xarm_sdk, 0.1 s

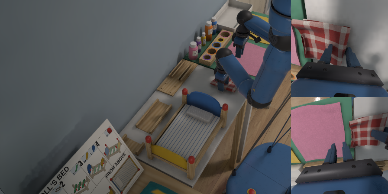R 444 -175 101, 1 0 -100, -18 98 0, 22. L 419 -3 16, 2 -13 -99, -14 98 -13, 45. Base. Camera -254 1136 1312, 52 -46 -72, -72 -68 -9
right.set_servo_cartesian([444.4, -175.3, 101.1, -180.0, 0.4, -169.6])
right.set_gripper_position(198)
left.set_servo_cartesian([419.4, -3.1, 16.2, -172.4, 0.0, -172.0])
left.set_gripper_position(404)
base.move(0.0, 0.0, 0.0)

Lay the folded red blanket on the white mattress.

right.set_servo_cartesian([444.9, -175.3, 100.8, -180.0, 0.3, -169.6])
left.set_servo_cartesian([420.6, -9.2, 13.9, -172.2, 0.0, -172.0])
left.set_gripper_position(202)
base.move(-0.1, -0.1, 0.0)
